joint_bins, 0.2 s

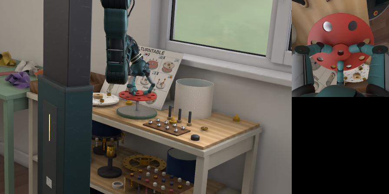R joints -51 17 99 -43 -110 -107, 376 251 891, 0 0 -100, -77 64 0, 46, tips 0 -31 137, 28 16 137, -27 16 137. Torso joints 719. Base. Camera -869 -1530 1449, 57 78 -25, 82 -57 6

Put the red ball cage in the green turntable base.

128 128 122 129 133 132 55 128 128 128 128 128 128 128 128 128 128 128 128 128
